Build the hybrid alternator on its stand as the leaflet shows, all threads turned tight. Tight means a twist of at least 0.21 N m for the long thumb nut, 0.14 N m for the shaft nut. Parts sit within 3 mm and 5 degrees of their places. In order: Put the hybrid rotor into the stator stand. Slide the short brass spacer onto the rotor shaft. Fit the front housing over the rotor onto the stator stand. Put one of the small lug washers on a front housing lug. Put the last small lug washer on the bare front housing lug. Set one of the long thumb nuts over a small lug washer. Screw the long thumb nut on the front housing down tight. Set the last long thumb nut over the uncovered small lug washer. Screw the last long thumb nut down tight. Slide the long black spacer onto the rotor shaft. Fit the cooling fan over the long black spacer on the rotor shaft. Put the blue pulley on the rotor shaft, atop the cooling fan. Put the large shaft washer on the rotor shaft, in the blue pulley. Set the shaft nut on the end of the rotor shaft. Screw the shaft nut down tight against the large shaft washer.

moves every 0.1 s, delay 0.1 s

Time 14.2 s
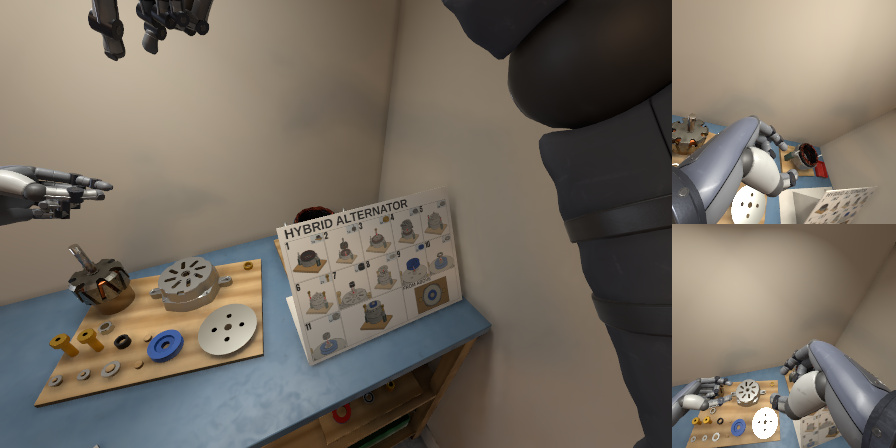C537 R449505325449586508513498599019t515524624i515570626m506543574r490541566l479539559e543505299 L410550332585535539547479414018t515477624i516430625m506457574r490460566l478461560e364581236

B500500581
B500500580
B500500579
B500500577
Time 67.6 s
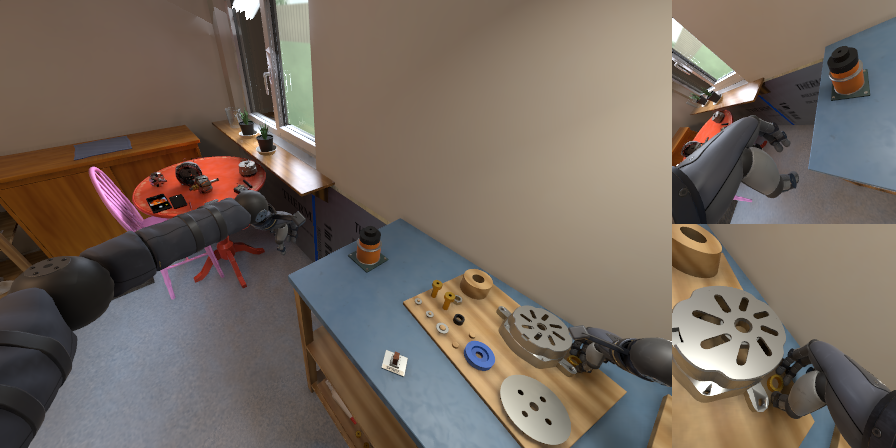C537 R644663329500600500550500587020t515526624i524565625m506556626r490540566l478539559e636560248 L461629392500600501475501403039t515480624i523426626m506426625r490460566l479461559e412570301

Rt500507499i500496499m500498499l501500497
Rt500507499i500495499m500497499r500500497
Rt500508498m500496498r500500497l501500498
Rl501501498
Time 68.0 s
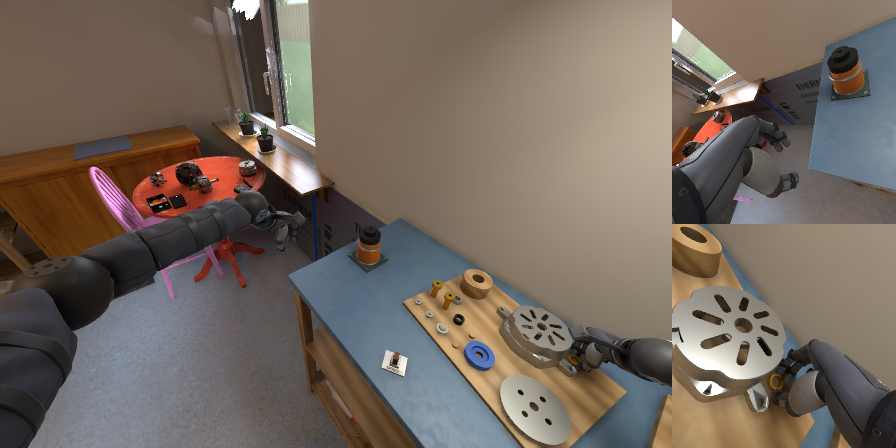C537 R644663329500600500550500587017t515529624i524564625m506556625r490540563l479539556e636560248 L461629392500600501475501403039t515480624i523426626m506426625r490460566l479461559e412570301

R500496500t501509498i499494499r500500497l500501498
R500489500m500497499l500500498
R499482500500498500500r500501497l500500498
R497477502500494500500
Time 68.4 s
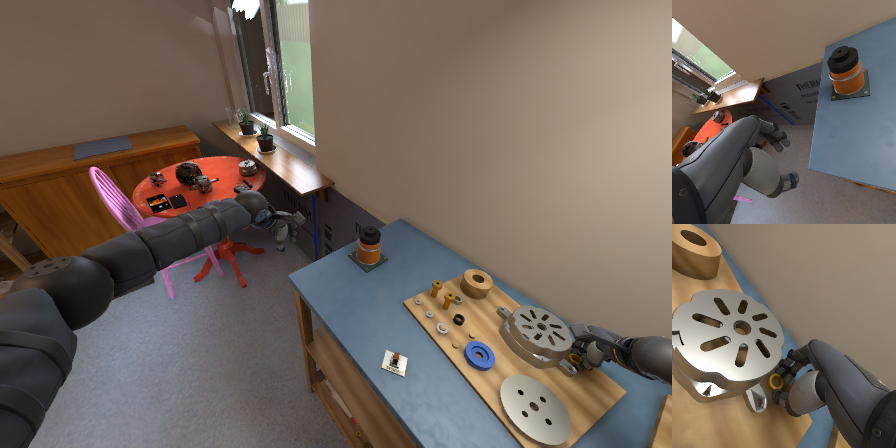C537 R644660329500600500550500587015t515530624i524565626m506555624r490540560l479540554e636560246 L461629392500600501475501403039t515480624i523426626m506426625r490460566l479461559e412570301

R494470504500490500500t501509498i498492498r500501498l500501498
R488461508500487500500r500501498
R482455512500487500500l500501499
R478454515500488500500t501510497r500501499l500501499
